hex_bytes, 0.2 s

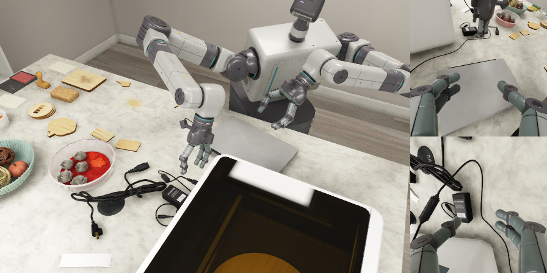R -44 756 668, -23 93 -30, 59 38 71, 60, tips 0 -39 145, 12 38 147, -12 38 147. L 212 683 822, -66 70 -28, -49 -12 87, 66, tips 0 42 145, 12 -41 147, -12 -41 147. Camera 1748, 0 68 73, 100 0 0

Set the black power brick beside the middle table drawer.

7B97AF8E08347F57BC85780080080080080080080080080087A82B8DF7308D09937868007FF80E800800800800800800
